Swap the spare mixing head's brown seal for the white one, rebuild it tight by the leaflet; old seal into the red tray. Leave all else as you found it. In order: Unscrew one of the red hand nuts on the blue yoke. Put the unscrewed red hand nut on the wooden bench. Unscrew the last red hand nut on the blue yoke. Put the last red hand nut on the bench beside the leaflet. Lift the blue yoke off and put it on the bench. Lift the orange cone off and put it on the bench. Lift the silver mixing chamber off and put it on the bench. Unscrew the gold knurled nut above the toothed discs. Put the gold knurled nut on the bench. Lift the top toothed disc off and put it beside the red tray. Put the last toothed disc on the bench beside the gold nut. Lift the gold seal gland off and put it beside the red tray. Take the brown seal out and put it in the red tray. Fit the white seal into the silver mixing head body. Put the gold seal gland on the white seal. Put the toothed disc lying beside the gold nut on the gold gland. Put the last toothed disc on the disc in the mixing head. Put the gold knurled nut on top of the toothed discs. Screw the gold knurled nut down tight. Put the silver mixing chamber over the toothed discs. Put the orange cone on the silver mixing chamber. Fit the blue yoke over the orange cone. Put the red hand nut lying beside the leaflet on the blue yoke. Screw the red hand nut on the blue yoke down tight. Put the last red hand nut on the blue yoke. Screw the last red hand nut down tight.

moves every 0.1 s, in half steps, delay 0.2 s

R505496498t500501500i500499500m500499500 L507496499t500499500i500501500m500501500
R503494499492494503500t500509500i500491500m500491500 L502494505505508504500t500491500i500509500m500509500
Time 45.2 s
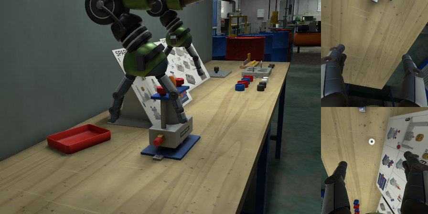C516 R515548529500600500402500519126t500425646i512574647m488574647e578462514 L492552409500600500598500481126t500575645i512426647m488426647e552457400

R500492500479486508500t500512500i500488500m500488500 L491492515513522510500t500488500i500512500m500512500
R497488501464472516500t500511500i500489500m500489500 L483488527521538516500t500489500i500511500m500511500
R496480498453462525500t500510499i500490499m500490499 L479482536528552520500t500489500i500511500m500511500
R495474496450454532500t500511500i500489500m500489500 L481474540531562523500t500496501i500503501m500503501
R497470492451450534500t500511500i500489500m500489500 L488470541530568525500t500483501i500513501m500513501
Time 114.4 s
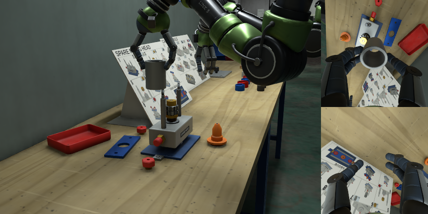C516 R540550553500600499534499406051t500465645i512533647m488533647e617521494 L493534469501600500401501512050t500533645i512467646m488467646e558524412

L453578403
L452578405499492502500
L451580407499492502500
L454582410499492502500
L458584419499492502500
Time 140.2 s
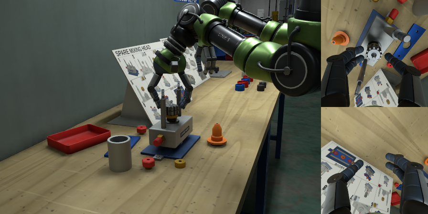C516 R540550552500600499534499406051t500465645i512533647m488533647e617521494 L506561468501600500400501495048t500533645i512468647m488468647e570527400

L501502498t500495500i500506500m500506500
L501504498
Lt500495500
Lt500495500i500506500m500506500
Lt500495500i500506500m500506500
Lt500495500i500506500m500506500
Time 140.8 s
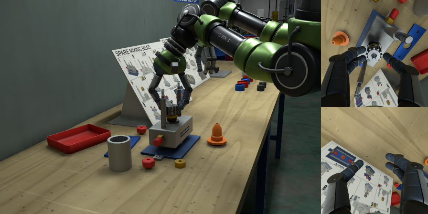C516 R540550552500600499534499406051t500465645i512533647m488533647e617521494 L506562468501600500400501495038t500528645i512473647m488474647e570527399

Lt500499499i500502499m500502499
Lt500495498i500504498m500504498
Lt500492498i500506498m500506498
L501494498t500490497i500507498m500507498
L501472498
L501446498
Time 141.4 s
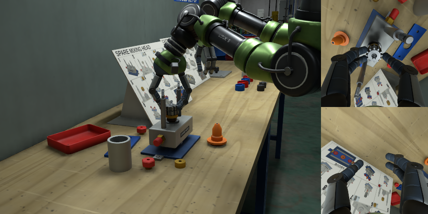C516 R540550552500600499534499406051t500465645i512533647m488533647e617521494 L506562468501600500400501495032t500526645i512476647m488477647e570527399

L500424500t500492498
L496420503
L476442518498504499500
L453476533498508499500
L432516548498512499500
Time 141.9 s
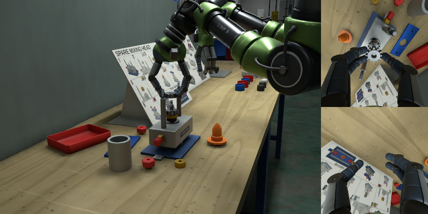C516 R540550552500600499534499406051t500465645i512533647m488533647e617521494 L506551468501600501400501495031t500525645i512476647m488477647e568527402

L422548554500514500500
L418564557502514501500
L418570557502512501500
L418570557502512501500
L418572557502514501500
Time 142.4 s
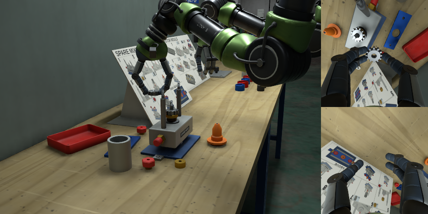C516 R540550552500600499534499406051t500465645i512533647m488533647e617521494 L492554478502600499400502503031t500525645i512476647m488477647e559524413

L418572559501514503500
L418572557501514503500
L421574556501512503500
L426576549504512502500
L445576538
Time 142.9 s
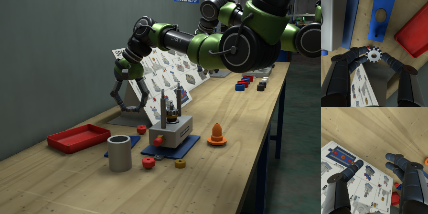C516 R540550552500600499534499406051t500465645i512533647m488533647e617521494 L474570490502600499401502513031t500525645i512476647m488477647e547518424

L467574524504506502500
L486562511
L496544503
L500522500
L504510497
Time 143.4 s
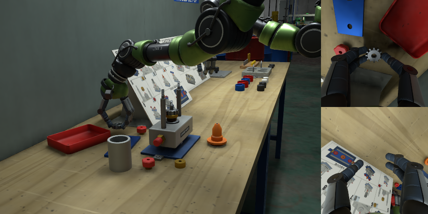C516 R540550552500600499534499406051t500465645i512533647m488533647e617521494 L462586498502600499402502519031t500525645i512476647m488477647e536509434

L503502499
hold
hold
Lt500494499i500505499m500505499
Lt500498500i500502500m500502500
Lt500501500i500499500m500499500
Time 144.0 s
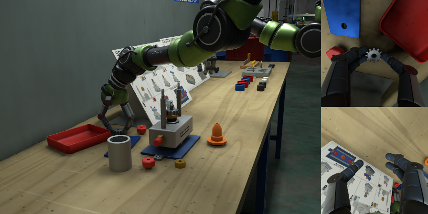C516 R540550552500600499534499406051t500465645i512533647m488533647e617521494 L462590498501600500402501519032t500525645i512476647m488477647e536509434

Lt500502500i500498500m500498500
Lt500503500i500497500m500497500
Lt500504500i500496500m500496500
Lt500507500i500493500m500493500
Li500495500
hold
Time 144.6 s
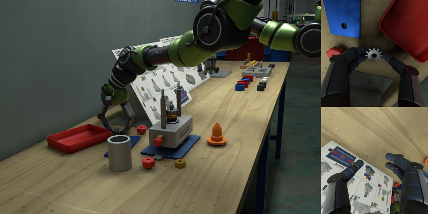C516 R540550552500600499534499406051t500465645i512533647m488533647e617521494 L462590498501600500402501519039t500529645i512472647m488473647e536509434

Lt500501500
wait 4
L502492496
L507470494
L514442489500498500500
L534422474500496500500
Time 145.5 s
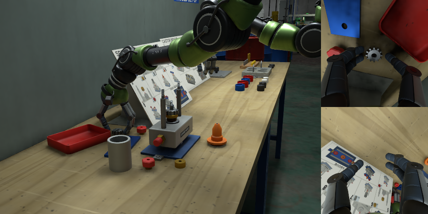C516 R540550552500600499534499406051t500465645i512533647m488533647e617521494 L462589498501600500402501519048t500534645i512468647m488468647e536509434

L550414459500492500500
L567418445498488499500
L576418441498486499500
L581420436498486499500
L581420436498488499500
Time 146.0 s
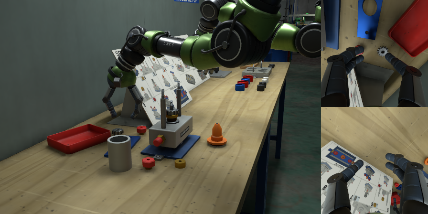C516 R540550552500600499534499406051t500465645i512533647m488533647e617521494 L471573491501600500401501514049t500534645i512468647m488468647e545517426

L581422436498488499500
L582424437499486497500
L589434438499486497500
L595448438499486497500
L594482445498488499500
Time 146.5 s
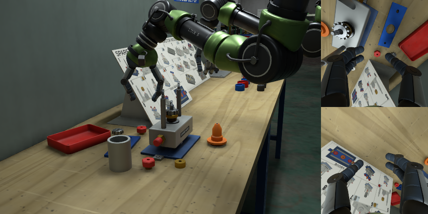C516 R540550552500600499534499406051t500465645i512533647m488533647e617521494 L488556478500600501400500504049t500534645i512468647m488468647e557524414

L587514455498488499500
L562548471
L534564485
L511562494
L504546497
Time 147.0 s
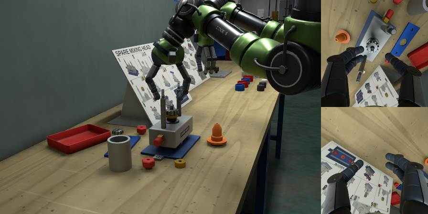C516 R541550552500600499534499406051t500465645i512533647m488533647e617521494 L505556469501600500400501496049t500534645i512468647m488468647e568527402

L501524498
hold
hold
hold
hold
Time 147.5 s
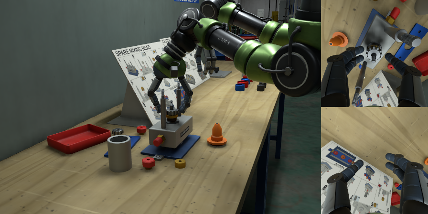C516 R540550552500600499534499406051t500465645i512533647m488533647e617521494 L506564468501600500400501496049t500534645i512468647m488468647e570527399

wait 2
L503502499t500495500i500506499m500506499
L503506499
L503506499500498500500t500495500m500505500
Lt500495500i500505500m500504500
Lt500495500m500504500
Lt500495500i500504500m500505500
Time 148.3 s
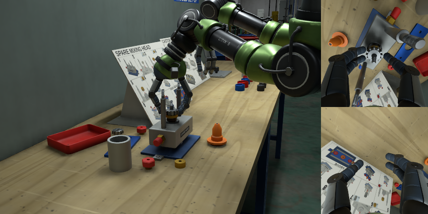C516 R540550552500600499534499406051t500465645i512533647m488533647e617521494 L506565468501600500400501496039t500529645i512473646m488473646e570527399

Lt500501500i500499500m500505500
L501498498t500499500i500501500m500500501
Lt500495498i500503499m500502499
L501494498t500491498i500506499m500504499
L501472498t500494498i500504499m500503498
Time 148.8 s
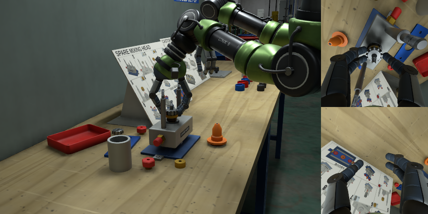C516 R540550552500600499534499406051t500465645i512533647m488533647e617521494 L506565468501600500400501495034t500527646i512475647m488476647e570527399

L501444498t500495499i500505499m500504499
L503420499t500495499
L508414497t500494499m500505499
L531420486500494500500t500493498i500506498
L557438472500488500500t500492498i500507498m500506498
